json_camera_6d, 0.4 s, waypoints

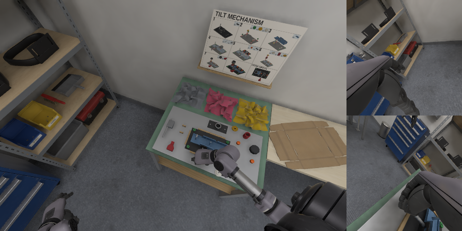R 149 264 838, 3 42 91, -100 -5 6, 2, tips 15 37 124, 20 46 121, 5 61 126, -12 43 56, -28 40 51. L -447 408 664, 0 50 87, 58 71 -41, 96, tips 15 12 123, 26 -105 124, 5 -106 125, -16 -106 122, -40 -102 103. Base. Head -36 60. Camera 1668, 0 -50 -87
{"right": {"position": [0.149, 0.264, 0.838], "rotation": [-0.072, 0.907, -0.414, -0.997, -0.053, 0.059], "gripper": 0.002, "thumb": [0.015, 0.037, 0.124], "index": [0.020, 0.046, 0.121], "middle": [0.005, 0.061, 0.126], "ring": [-0.012, 0.043, 0.056], "little": [-0.028, 0.040, 0.051]}, "left": {"position": [-0.447, 0.408, 0.664], "rotation": [0.814, -0.504, 0.289, 0.581, 0.706, -0.406], "gripper": 0.096, "thumb": [0.015, 0.012, 0.123], "index": [0.026, -0.105, 0.124], "middle": [0.005, -0.106, 0.125], "ring": [-0.016, -0.106, 0.122], "little": [-0.040, -0.102, 0.103]}, "base": [0.000, 0.000, 0.000], "head": [-0.620, 1.049]}

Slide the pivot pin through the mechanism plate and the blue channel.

{"right": {"position": [0.148, 0.263, 0.838], "rotation": [-0.099, 0.902, -0.421, -0.995, -0.075, 0.072], "gripper": 0.000, "thumb": [0.015, 0.057, 0.117], "index": [0.020, 0.044, 0.120], "middle": [0.005, 0.041, 0.115], "ring": [-0.012, 0.042, 0.056], "little": [-0.027, 0.040, 0.051]}, "left": {"position": [-0.447, 0.408, 0.664], "rotation": [0.814, -0.504, 0.289, 0.581, 0.705, -0.406], "gripper": 0.096, "thumb": [0.015, 0.012, 0.123], "index": [0.026, -0.105, 0.124], "middle": [0.005, -0.106, 0.125], "ring": [-0.016, -0.106, 0.122], "little": [-0.040, -0.102, 0.103]}, "base": [0.000, 0.000, 0.000], "head": [-0.618, 1.049]}
